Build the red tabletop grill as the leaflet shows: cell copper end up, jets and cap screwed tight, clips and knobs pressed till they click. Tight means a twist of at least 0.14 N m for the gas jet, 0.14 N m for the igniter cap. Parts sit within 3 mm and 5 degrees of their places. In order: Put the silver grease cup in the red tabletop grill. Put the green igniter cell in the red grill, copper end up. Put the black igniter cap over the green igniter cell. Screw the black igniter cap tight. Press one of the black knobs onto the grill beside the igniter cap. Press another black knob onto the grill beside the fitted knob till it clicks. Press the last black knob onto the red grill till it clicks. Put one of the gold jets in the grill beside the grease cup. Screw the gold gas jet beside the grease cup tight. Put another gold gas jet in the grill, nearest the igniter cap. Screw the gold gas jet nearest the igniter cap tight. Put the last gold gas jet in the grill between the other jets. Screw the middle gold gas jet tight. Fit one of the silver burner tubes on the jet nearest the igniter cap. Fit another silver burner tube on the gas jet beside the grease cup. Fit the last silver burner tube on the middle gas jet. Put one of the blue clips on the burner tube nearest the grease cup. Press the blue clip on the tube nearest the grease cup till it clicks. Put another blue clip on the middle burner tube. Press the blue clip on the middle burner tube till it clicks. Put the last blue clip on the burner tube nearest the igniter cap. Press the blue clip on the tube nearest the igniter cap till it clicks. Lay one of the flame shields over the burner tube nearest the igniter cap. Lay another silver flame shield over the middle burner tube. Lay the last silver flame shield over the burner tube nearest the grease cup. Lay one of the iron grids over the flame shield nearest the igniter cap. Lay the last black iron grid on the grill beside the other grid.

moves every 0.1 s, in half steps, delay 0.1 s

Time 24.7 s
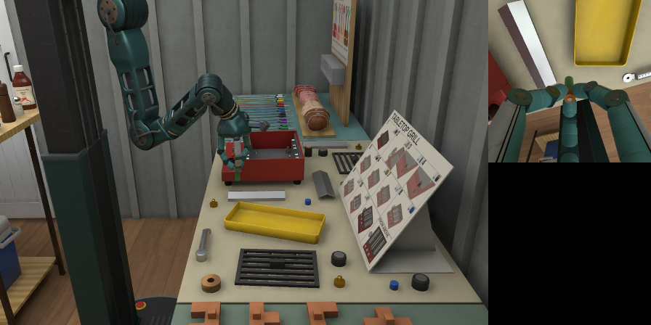C523 R492618535503600496425499434007t500489651i510506652m489506652e428598549

R497470621505486502500
R494470620505486502500
R490476615505484502500
R486484606503484501500
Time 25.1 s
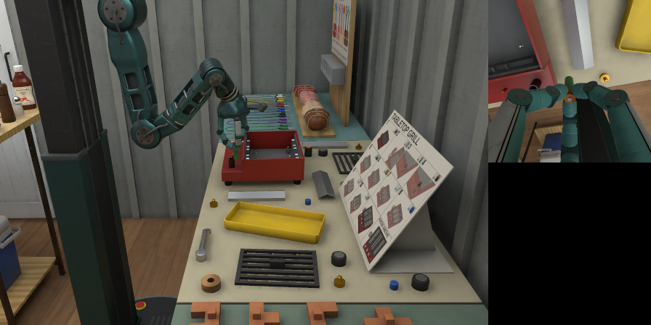C523 R490612561501600499432500427007t500489651i510506652m489506652e428598552

R484506585501486502500
R483526563501490502500t500524484i467482471m535481469
R488538533502494499500i466482471m535481469
R496536510i466482471m535481469
